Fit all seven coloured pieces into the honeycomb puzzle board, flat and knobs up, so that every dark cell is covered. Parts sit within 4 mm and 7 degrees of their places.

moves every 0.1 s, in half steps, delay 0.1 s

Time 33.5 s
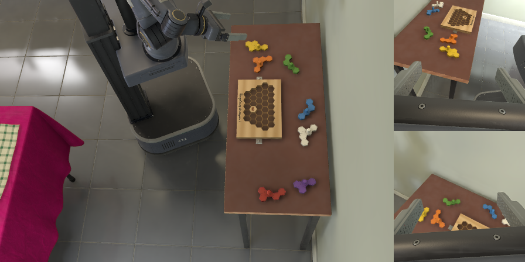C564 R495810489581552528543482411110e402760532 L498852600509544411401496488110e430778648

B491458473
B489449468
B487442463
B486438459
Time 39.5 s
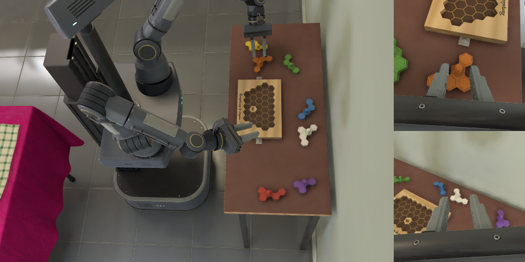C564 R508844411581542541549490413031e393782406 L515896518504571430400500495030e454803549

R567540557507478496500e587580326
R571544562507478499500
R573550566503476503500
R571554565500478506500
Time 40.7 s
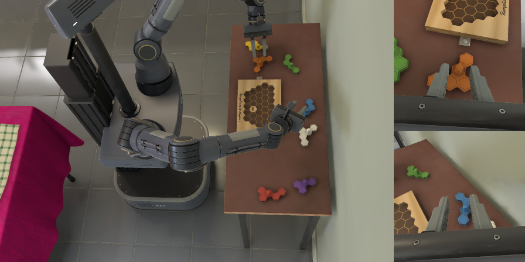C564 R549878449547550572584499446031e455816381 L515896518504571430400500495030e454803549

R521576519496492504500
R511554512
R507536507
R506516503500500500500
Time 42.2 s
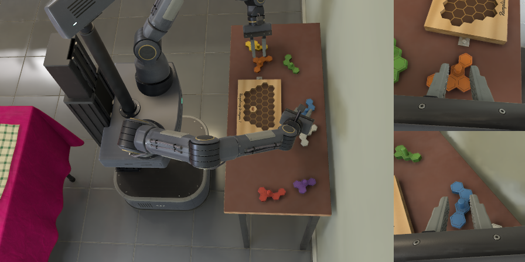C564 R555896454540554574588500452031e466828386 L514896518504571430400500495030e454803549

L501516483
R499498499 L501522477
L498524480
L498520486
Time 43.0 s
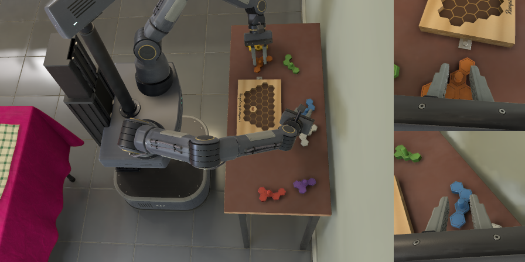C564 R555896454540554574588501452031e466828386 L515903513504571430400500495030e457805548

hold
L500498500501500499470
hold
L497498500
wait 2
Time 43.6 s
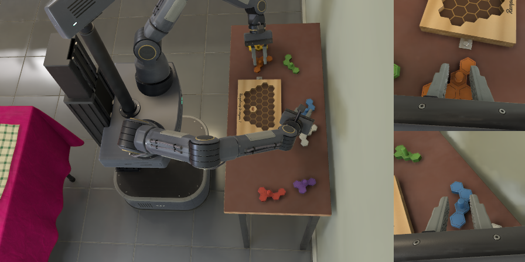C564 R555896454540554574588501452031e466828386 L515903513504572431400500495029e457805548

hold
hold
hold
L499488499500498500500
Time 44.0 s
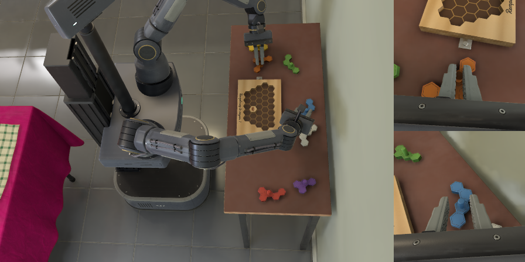C564 R555896454540554574588501452031e466828386 L515903513504572431400500495009e457805548

L499466499
L499450496500490500500
L498444489500476500500
L496454479503464500500
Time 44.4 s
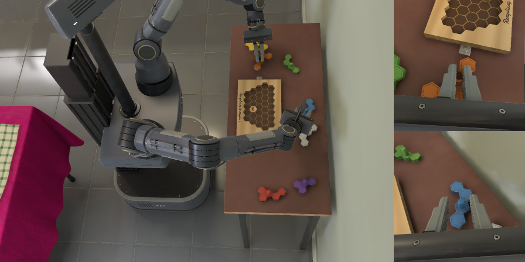C564 R555896454540554574588501452031e466828386 L515896512508572431401500489009e453802547

L495464469503460500500
L496476463504462502500
L493482460507462502500
L493488457507460502500
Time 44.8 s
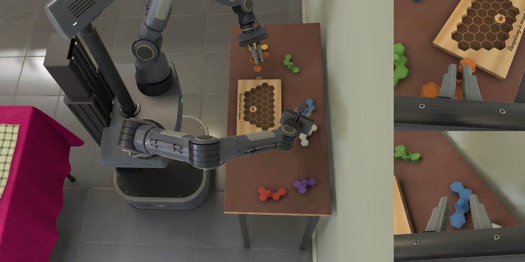C564 R555896454540554574588501452031e466828386 L514889506525574437407500463009e442794544

L493494457506460503500
L493498457504460504500
L493498457503460503500
L492498459503462500500
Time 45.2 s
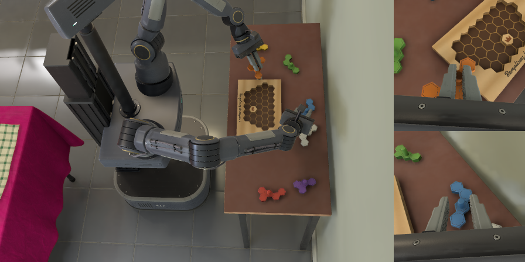C564 R555896454540554574588501452031e466828386 L513888497540577450422500438009e435789540

L492500459501462499500
L492500456499460499500
L493502457499460499500
L493502457499460496500
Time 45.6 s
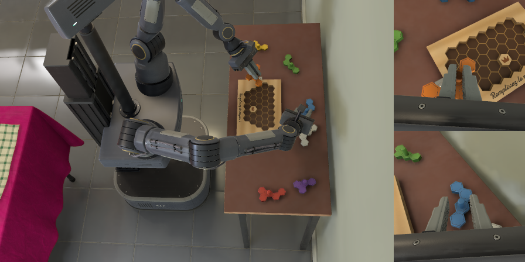C564 R555896454540554574588501452031e466828386 L512889488552577463442500418009e432787533

L492502456497460494500
L490504457497460494500
L492504459497460494500
L492506459499462493500
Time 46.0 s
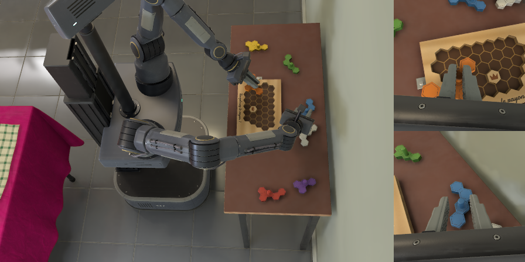C564 R555896454540554574588501452031e466828386 L510890479563574479468500405009e430785517

L492508459500462494500
L490516460500468494500
L491526464500480497500e494526421
L494532479499490499500e509522451
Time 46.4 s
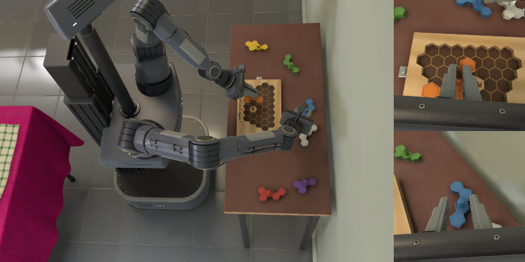C564 R555896454540554574588501452031e466828386 L509892471570571495492501400009e424788494

L496526490e512516472
L499514499e512508492
L499504501499500501500e507502499
Le503500500
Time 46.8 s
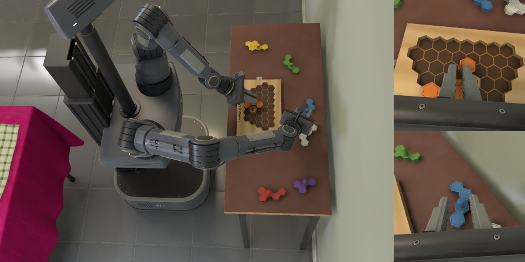C564 R555896454540554574588501452031e466828386 L509897468570571497495500400009e426791487

hold
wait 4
L498498504
hold
hold
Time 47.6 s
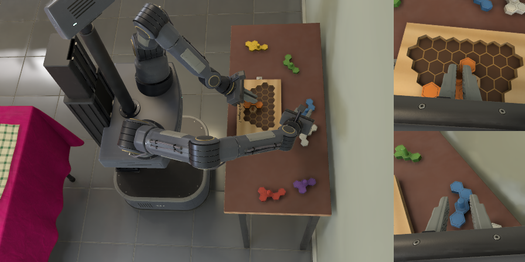C564 R555896454540554574588501452031e466828386 L509897468570572497495500400009e426791487

hold
R503508509499500499500 L497502500
R509516516 L497506500500498500500
R512524522 L499508501
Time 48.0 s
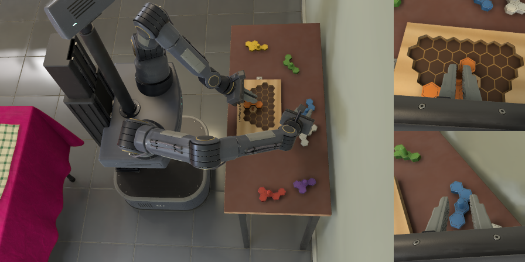C564 R555897455540554574588500452031e466828386 L508897468570572497495500400009e426791488

R509524519 L499506501
R505520514499500499500 L499508501
R504514510 L499510501
L499510501
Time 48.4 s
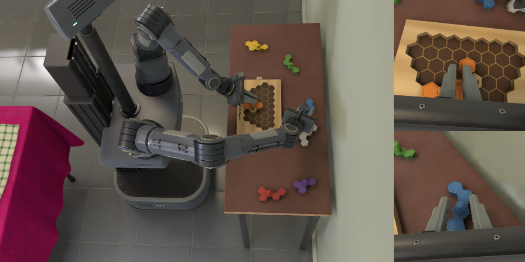C564 R558902458541555573588499452031e470832388 L509899469570572497496500400009e427792487

L497508503
hold
hold
hold
hold
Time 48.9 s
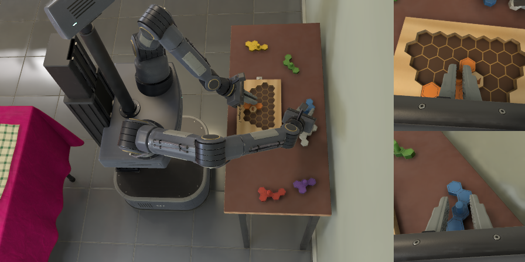C564 R558902458541555573588499452031e470833389 L509901469570572497496500400009e429792487

hold
hold
R498500504
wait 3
R497498500500500500470 L499500501500500500521
hold
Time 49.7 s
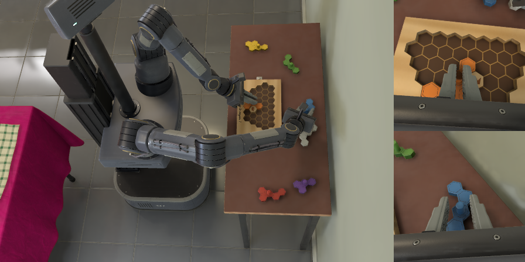C564 R558903459541555573588499452031e470833389 L509901469570572497496500400009e429792487

hold
hold
hold
hold
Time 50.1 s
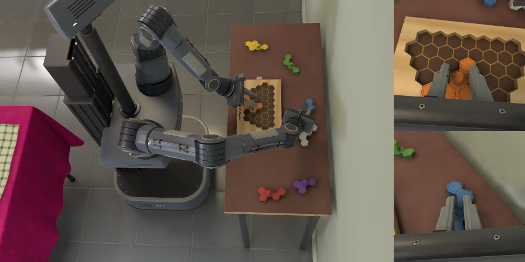C564 R558903459541555573588499452011e470833389 L509901469570572497496500400030e429792487

R499496501 L497496500
R499484501 L499480501
R499470501 L500462508500498500500
R496456501500508500500 L502458531500488500500
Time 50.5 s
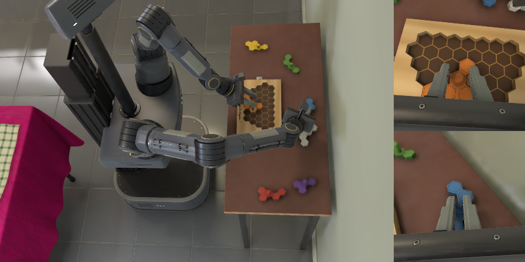C564 R558901459541555573588499452011e470833389 L509898469570572497496500400030e428792487

R492448500500516500500 L504468554500476500500
R483452497500522500500 L505480567500466500500
R475464496500526500500 L505492564500464500500
R466476496500528500500 L504496562500462500500
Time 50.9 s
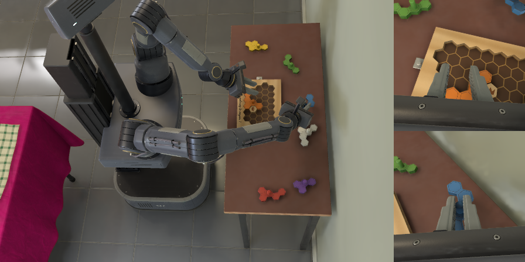C564 R556891458549554568581499442011e465824389 L510893480569572510514500401030e424789491

R462484494500530500500 L504498562500462500500
R459492492500530500500 L504498562500462500500
R458496493499528501500 L505498561500462500500e516506496
R458498493499528501500 L502498561500462500500
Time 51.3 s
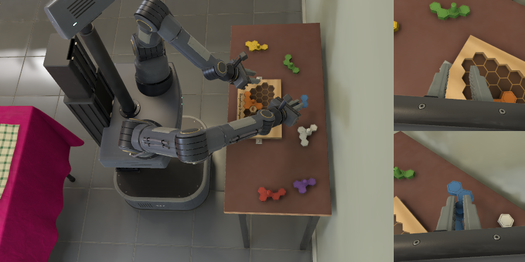C564 R548889457562554556567500426011e458815386 L511893492563572528540500408030e427789493

R459498494500528500500 L502498561500462500500
R458500493500530500500e485488492 L502498561500462500500
R458502493500530500500e487486501 L504498560501462499500
R456500494499530499500 L502500561501462499500
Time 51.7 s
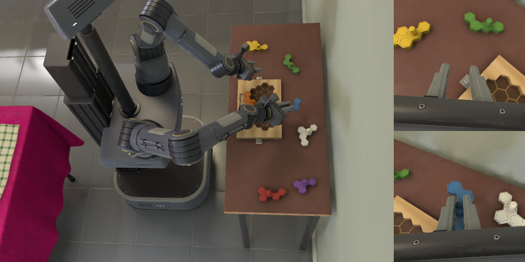C564 R540889455572555542550500414011e453812384 L512892504553572544563500423030e431790493

R458500493500530500500 L502500561500462500500
R459500492500530500500 L502502561500462500500
R458498493500528500500 L502502561500462500500
R458500493500530500500 L502504561501462499500
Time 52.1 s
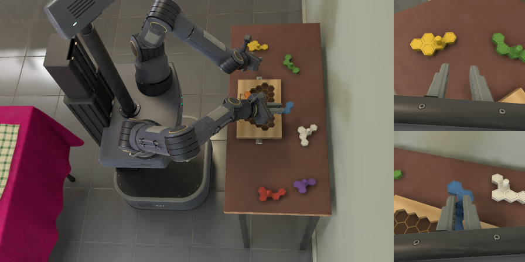C564 R531889453580555526531500405011e451809386 L512893517540572557582500443030e436792493

R458500493499530501500 L502506558500464500500
R456502491499530501500 L502510558500466500500
R458500493500528500500 L502512552500474500500
R458500493500528500500 L501512540500484497500
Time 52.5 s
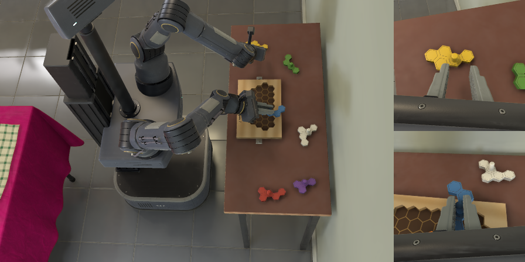C564 R523889451583555508510499401011e452807390 L513895529524572565594500465030e444795495

R458502493499530499500 L500510527
R456504491499530499500 L500506514500498500500
R456506491500528500500
R455512493500524500500
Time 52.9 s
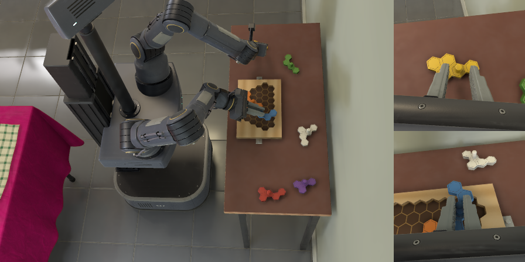C564 R514890450583554491489499401011e454806397 L513897534521572566595500470030e447797495

R458518493500518500500
R470524495499510501500
R487526498
R497520500500502500500
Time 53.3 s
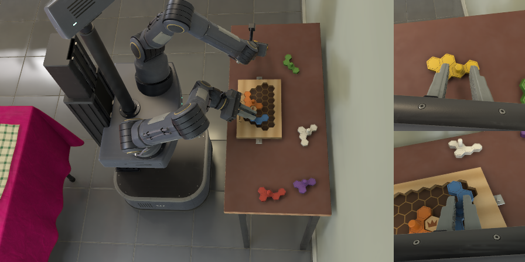C564 R507894448581555482479499402011e457807403 L513897534521572566595500470030e447797495

R499512501
R499504501
hold
hold
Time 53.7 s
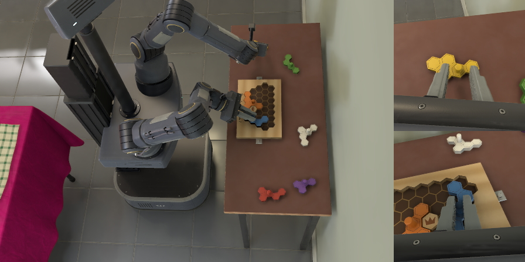C564 R507897448581555481478499402011e460810404 L514897534521572566595500470030e447797495

hold
R500500500
R500502500500498500500
R500504497
R499504499
R499504499
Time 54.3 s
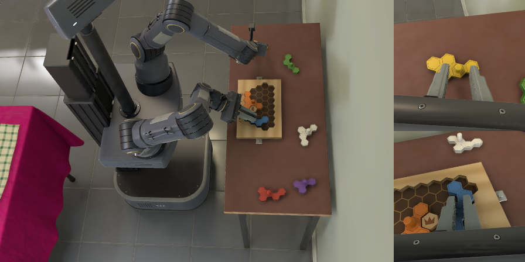C564 R507897448582555482479499402011e460810404 L514897534521572566595500470030e447797495

R500506500
R500508500
R497510500
R497510500
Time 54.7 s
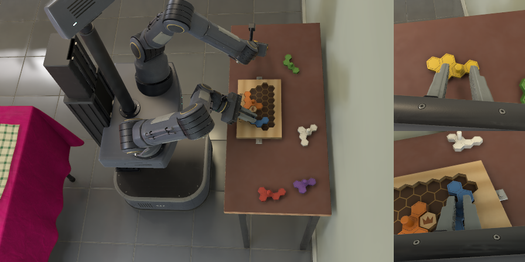C564 R507899448581555482479499402011e461811404 L514897534521572566595500470030e447797495

R497508500
hold
hold
R499500501500500500500
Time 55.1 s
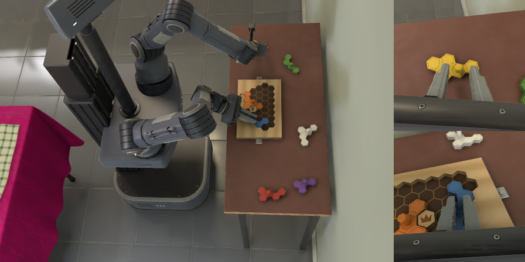C564 R507901448582555482479499402011e462812405 L514897534521572566595500470030e447797495

hold
R499500501500500500519
hold
hold
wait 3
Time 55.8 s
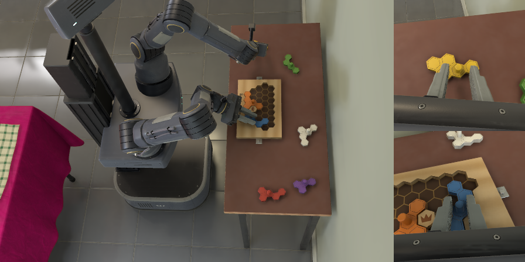C564 R507901448582555482479499402028e463812405 L514897534521572566595500470030e447797495

R499494499
R499480499
R502464496
R518456472500508500500
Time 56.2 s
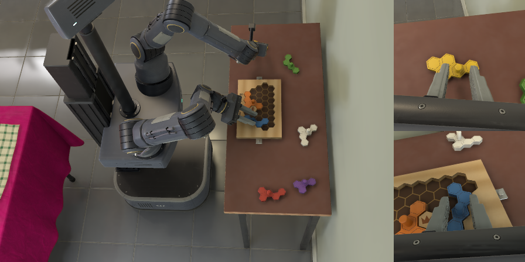C564 R507898448582555482479499402030e462811404 L514897534521572566595500470030e447797495

R534462443500518500500
R548476422500526500500
R554490414500532500500
R557496411500536500500
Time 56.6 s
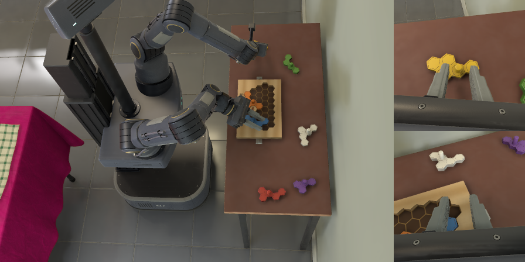C564 R515892436578555471466499406030e455807398 L513897534521572566595500470030e447797495

R555496413500536500500
R555496413500534500500
R555498413500534500500
R554500411500536500500
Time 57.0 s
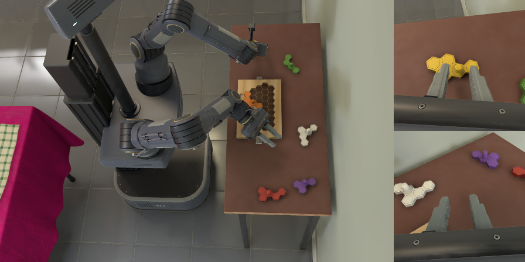C564 R527892417568555452443499418030e456809395 L514897534521572566595500470030e447797495

R554500411500536500500e523532487
R554502414500534500500
R552506415500534500500
R545508428500526500500
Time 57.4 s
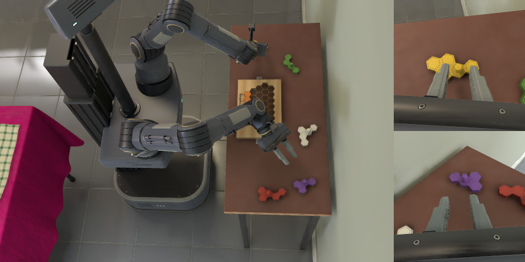C564 R539893399554556437424499435030e460814392 L514897534521572566595500470030e447797495

R536510442500518497500
R524510461500510497500
R515510475
R506504489
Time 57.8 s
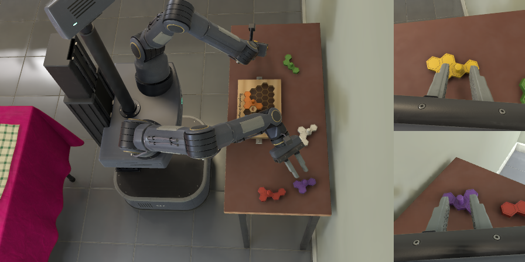C564 R546895388546556431417500445030e464820391 L514897534521572566595500470030e447797495

hold
R499498501
hold
R500500500
R504506493
R509514486
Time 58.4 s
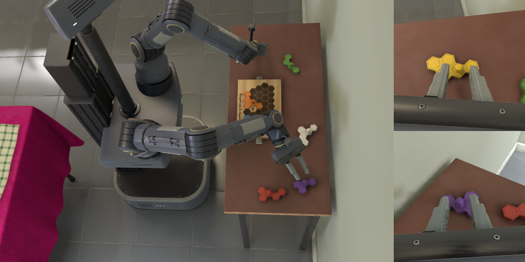C564 R547896387546556431417500445030e464821391 L514897534521572566595500470030e447797495

R512520483
R510524485
R508522488
R503514492
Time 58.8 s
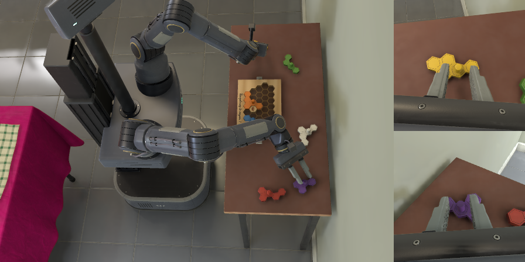C564 R549900384546556431417500444030e466824390 L514897534521572566595500470030e447797495

R500506497
hold
hold
hold
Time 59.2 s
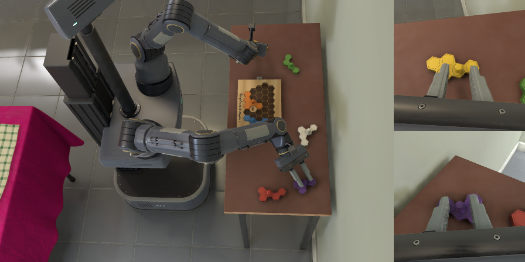C564 R550902383546555431417500445030e467826390 L514897534521572566595500470030e447797495

R499498501500502500470
hold
R499498501500500500500
hold
hold
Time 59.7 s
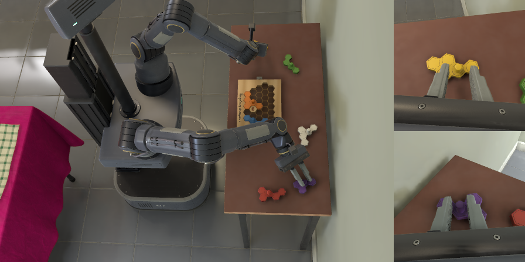C564 R550902383546556431417500445014e467826390 L514897534521572566595500470030e447797495

hold
R499486501
R499466501500498500500
R496448507500490500500
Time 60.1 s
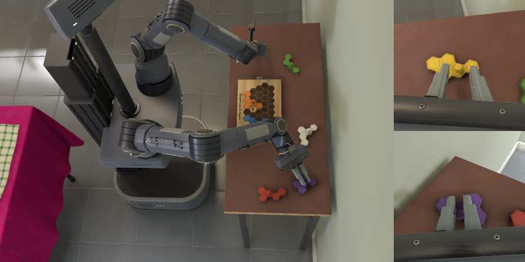C564 R550901383546556431417500445011e467826390 L514897534521572566595500470030e447797495

R489438518500478500500
R482446528500468500500
R480462535500462500500
R479480539500460500500
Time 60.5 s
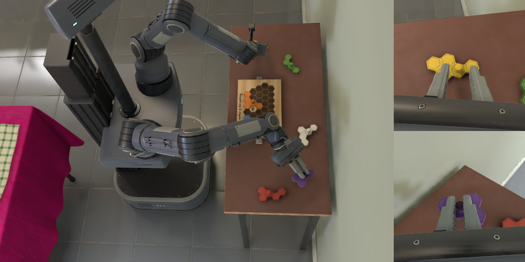C564 R548890387557556440427500431011e459817387 L513897534521572566595500470030e447797495

R479490539500462500500
R477496540500462500500
R477498540500462500500
R476498542500460500500
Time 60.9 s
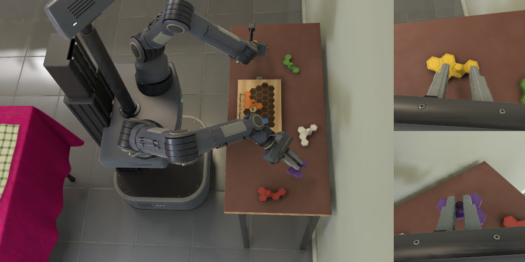C564 R543888395571556458449500414011e451810383 L514897534521572566595500470030e447797495

R476500542500462500500
R476500542500460500500
R476500542500460500500
R476498542500460500500
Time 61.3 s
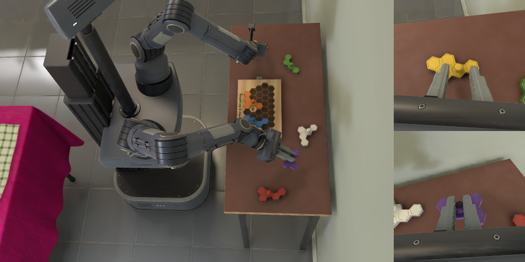C564 R539889403580556479475499403011e444806380 L514897534521572566595500470030e447797495

R474498543500460500500
R474498543500460500500
R476500542500462500500
R476500542501462499500
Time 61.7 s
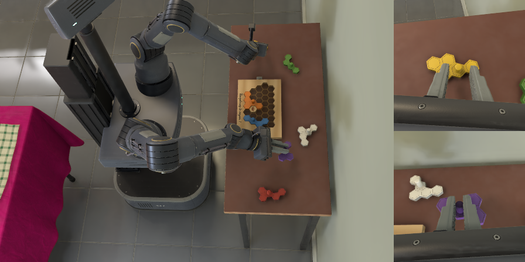C564 R534889412583556502503499400011e438805376 L514897534521572566595500470030e447797495

R474500543501460499500
R473498542500460500500
R474498543500460500500
R474498543500460500500
